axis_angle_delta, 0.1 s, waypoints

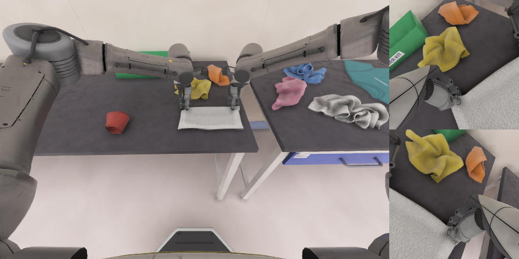R 679 -179 25, -42 0 -91, 91 1 -42, 0, tips 17 39 135, 25 53 135, 9 55 135, -11 52 132. L 676 36 25, -42 -1 -91, -91 -2 42, 0, tips 17 -42 135, 27 -56 136, 5 -52 135, -11 -51 131. Base. Head 0 49. Camera 136 0 480, 66 0 -75, 0 -100 0

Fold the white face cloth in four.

right position: 0.4 0.0 -0.2; rotation: -0.98 -0.19 -0.10 0.2; thumb: 0.7 4.4 -2.5; index: -0.8 -2.4 -1.3; middle: -0.4 -1.3 -0.7; ring: 0.0 0.0 0.0
left position: 0.4 0.0 -0.3; thumb: 0.7 -4.5 -2.6; index: -0.8 2.8 -1.4; middle: 0.1 1.2 -0.7; ring: 0.0 0.0 0.0
base: 0.0 -0.1 0.0
head: 0.1 0.0
